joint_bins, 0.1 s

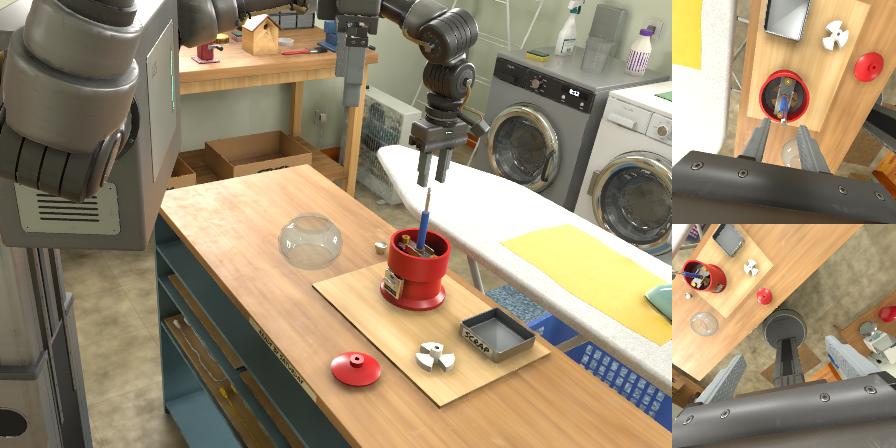R joints 161 9 -124 114 -40 56 -161, 379 -77 579, 0 0 -100, 0 -100 0, 110. L joints 105 26 -117 79 -72 17 83, 607 269 287, 0 0 -100, -86 -50 0, 37. Torso joints 869. Base. Camera 283 -896 828, 11 87 -49, 99 -7 8

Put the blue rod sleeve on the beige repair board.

128 128 128 128 128 128 128 255 126 128 128 127 129 127 128 86 128 128 128 128
